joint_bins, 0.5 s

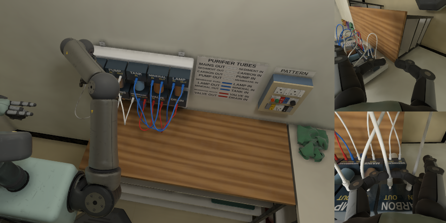R joints 129 -2 -128 67 -68 46 63, 622 -19 375, 8 0 -100, -6 100 0, 1, tips 0 -11 128, 23 79 145, 0 7 130, -23 79 145. L joints 138 93 -124 127 -65 35 52, 404 268 322, 14 -70 -71, 0 71 -70, 18, tips 0 18 129, 23 -101 131, 0 -17 131, -23 -102 130. Torso joints 774. Base. Camera -132 -471 1329, 56 8 -83, 16 -99 2

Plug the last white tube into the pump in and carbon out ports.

126 122 122 115 128 136 121 0 128 128 128 128 128 128 128 128 128 128 128 128 128 128 128 128 128 128 128 37 128 128 128 128 128 128 128 128 128 128 128 128 128 128 128 128
